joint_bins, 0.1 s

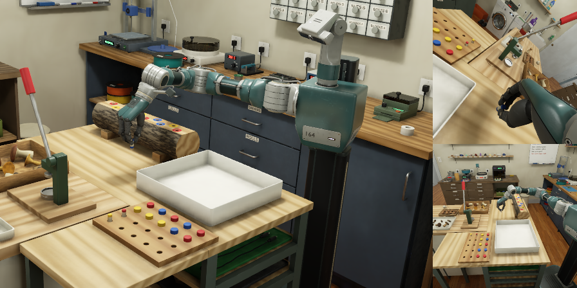R joints 97 96 -84 102 77 -70 24, 458 -514 129, -1 0 -100, 95 -30 -1, 4, tips 16 37 124, 23 56 125, 6 55 125, -10 43 56, -22 42 51. Torso joints 614. Base. Camera 1965 556 800, -84 -42 -34, -47 88 6

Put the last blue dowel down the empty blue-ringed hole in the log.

137 137 125 127 132 125 116 0 128 128 128 128 128 128 128 128 128 128 128 128 128 128 128 128 128 128 128
